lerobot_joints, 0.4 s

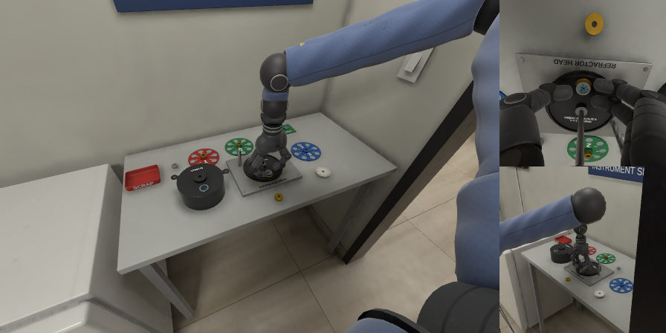R joints 120 41 -123 122 -68 12 67, 648 -220 43, 0 -1 -100, -17 99 -1, 31, tips 0 -28 158, 15 26 160, -15 25 160. Torso joints 587. Base. Head -13 43. Camera 137 -25 568, 71 -17 -68, -23 -97 0
{"j1.pos": 119.6, "j2.pos": 40.6, "j3.pos": -123.4, "j4.pos": 121.9, "j5.pos": -67.9, "j6.pos": 11.7, "j7.pos": 67.3, "grip.pos": 20, "thumb_x.pos": 0.0, "thumb_y.pos": -27.5, "thumb_z.pos": 158.1, "index_x.pos": 15.2, "index_y.pos": 26.1, "index_z.pos": 160.0, "middle_x.pos": -15.2, "middle_y.pos": 25.2, "middle_z.pos": 159.9, "t1.pos": 586.8, "forward.pos": 0.0, "left.pos": 0.0, "turn_left.pos": 0.0, "pan.pos": -13.5, "tilt.pos": 42.5}

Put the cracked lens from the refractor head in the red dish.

{"j1.pos": 118.3, "j2.pos": 40.6, "j3.pos": -123.6, "j4.pos": 121.9, "j5.pos": -67.4, "j6.pos": 10.3, "j7.pos": 67.5, "grip.pos": 14, "thumb_x.pos": 0.0, "thumb_y.pos": -22.8, "thumb_z.pos": 156.8, "index_x.pos": 15.2, "index_y.pos": 22.4, "index_z.pos": 158.7, "middle_x.pos": -15.2, "middle_y.pos": 21.7, "middle_z.pos": 158.6, "t1.pos": 586.9, "forward.pos": 0.0, "left.pos": 0.1, "turn_left.pos": 0.0, "pan.pos": -13.4, "tilt.pos": 42.5}
